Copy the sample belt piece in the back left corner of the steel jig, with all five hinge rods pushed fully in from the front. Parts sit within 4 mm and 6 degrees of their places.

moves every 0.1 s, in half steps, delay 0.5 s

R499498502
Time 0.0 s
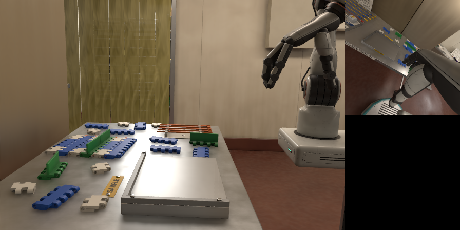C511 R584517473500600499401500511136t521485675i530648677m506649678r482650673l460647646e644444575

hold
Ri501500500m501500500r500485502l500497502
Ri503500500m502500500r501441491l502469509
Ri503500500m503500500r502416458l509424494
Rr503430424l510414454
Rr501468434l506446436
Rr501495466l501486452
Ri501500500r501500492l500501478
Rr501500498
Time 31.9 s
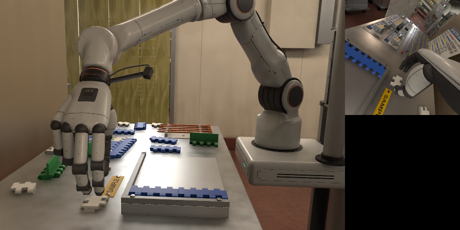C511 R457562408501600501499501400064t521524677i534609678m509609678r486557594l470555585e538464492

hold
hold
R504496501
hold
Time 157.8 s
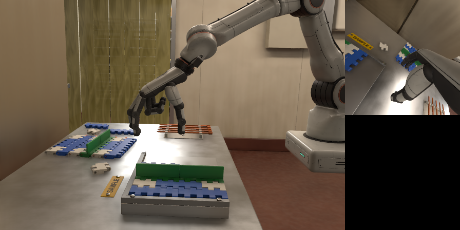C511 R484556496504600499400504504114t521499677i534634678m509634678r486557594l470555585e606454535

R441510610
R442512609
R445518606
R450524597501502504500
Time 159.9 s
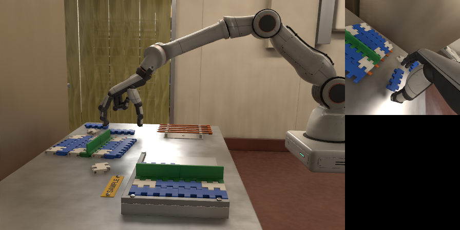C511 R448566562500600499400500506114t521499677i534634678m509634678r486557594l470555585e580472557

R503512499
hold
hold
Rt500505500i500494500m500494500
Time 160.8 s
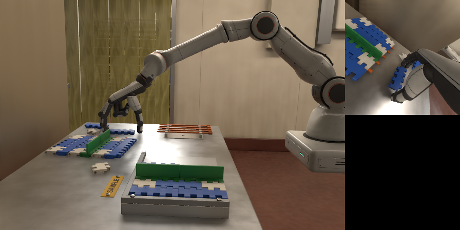C511 R448572562499600500400499506114t521499677i534634678m509634678r486557594l470555585e579474557

Rt501516500i499493500m500494500r500500496
Rt501513500i499492500m500493500r500500496l501501496
R506488494t501515500i500490500m500491500r500500496l501501496
R514466484r500500496
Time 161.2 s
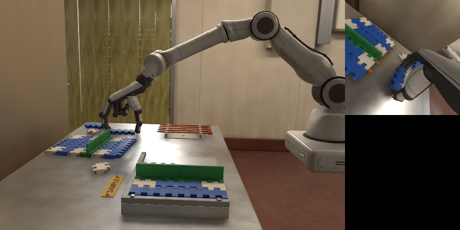C511 R448572562499600500400499506097t521506677i534625678m509625677r486557594l470555585e579474557

R528446459r500501496l500501497
R547442428t500516500i499491500r500501496l500501497
R564454406
R569464397r500501496l500501497
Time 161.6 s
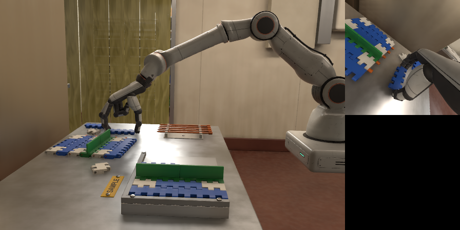C511 R448572562499600500400499506095t521509677i533625678m509625677r486557589l470556580e579474557

R570474395499498497500
R570480394
R571484392r499502498l500501499
R570488394
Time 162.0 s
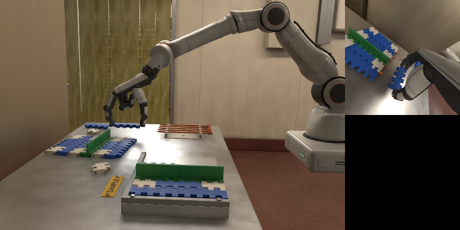C511 R456562550499600500400499506094t521508677i534624678m509624678r486558584l470558576e586466553

R573490392
R573492392501498498500
R571494392
R571498392
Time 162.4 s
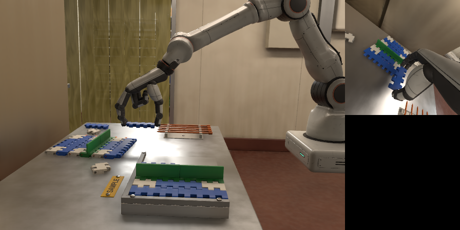C511 R471557527499600500400499506094t521508677i534624678m509624678r486558581l469558573e599457545

R572500394
R572502394
R570502394
R570504394
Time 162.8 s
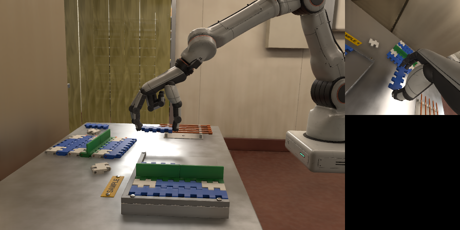C511 R486556503499600501400499505094t521508677i534624678m509624678r486560580l469559572e609452539

R570508395
R568510401
R558512415498498499500
R541516440
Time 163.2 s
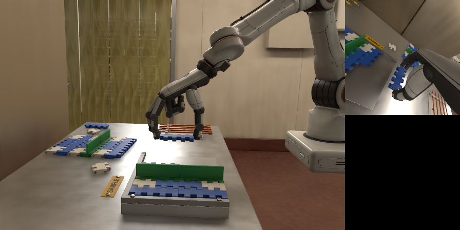C511 R502556479499600501400499505094t521508677i534624678m509624678r486560580l469559572e615450533

R522514468
hold
R502498501
R501498503
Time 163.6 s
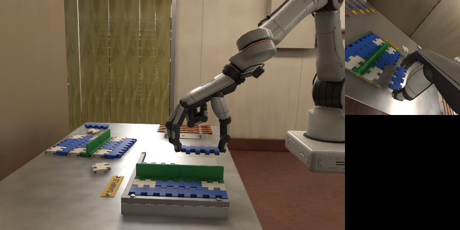C511 R516558456499600501400499505094t521508677i534624678m509624678r486560580l469559572e618451525

hold
R501504503
R502514501499500497500
R503520499
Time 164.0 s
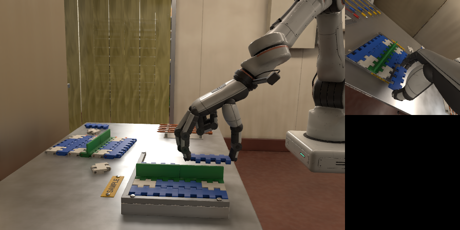C511 R521561450499600500400499505094t521508677i534624678m509624678r486560580l469559572e619452521

R502520501
R502512501
R501504503
hold
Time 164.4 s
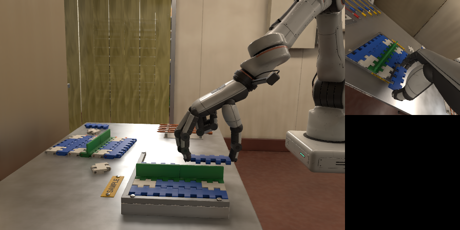C511 R521562450500600500400500505094t521508677i534624678m509624678r486560580l469559572e618452521

hold
hold
hold
hold
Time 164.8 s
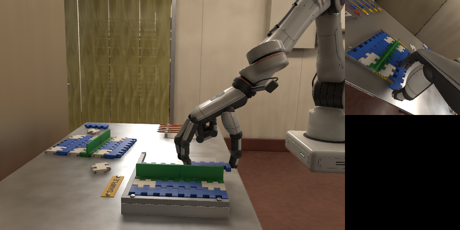C511 R521566450501600500400501505094t521508677i534624678m509624678r486560580l469559572e617453520

R501498504
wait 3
Rt501508500i500495500m500496499
Rt499500500i500499500m500499500
Rt500499500i500501500m500501500
Rt500499500i500502500m500502500
Rt500499500i500503500m500503500
Rt500498500i500503500m500503500
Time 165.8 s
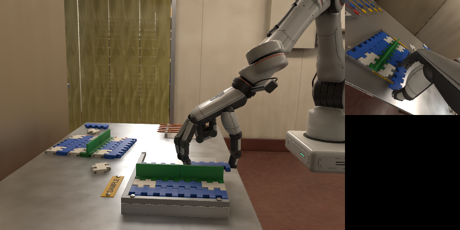C511 R521566450501600500400501505094t521508677i534624678m509624678r486560580l469559572e617453520

Rt500497500i500503500m500503500
Rt500498500r500500504l501498503
R504494501500500506500r500498505l501497505
R506488502501500515500r501496507l501497508
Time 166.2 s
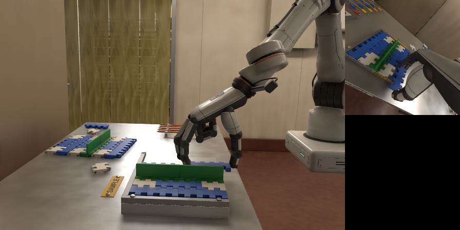C511 R521566450501600500400501505098t521506677i534625678m509625678r486560580l469559572e617453520

R506486500501500520500r500498508
R503488497501500520500l500500504
R489492496502500513500r500501505l500500502
R473496499500500506500r500500503l500500503
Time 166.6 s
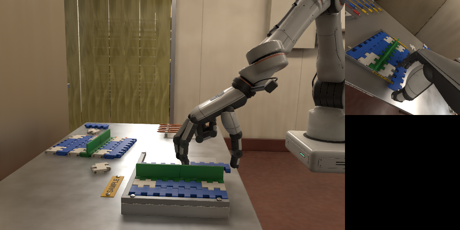C511 R521566450500600500400500505104t521504677i534629678m509629678r486559582l469558574e617453520

R468498501r500500503
R478498503l501500502
R489496502t501501500
R497498503
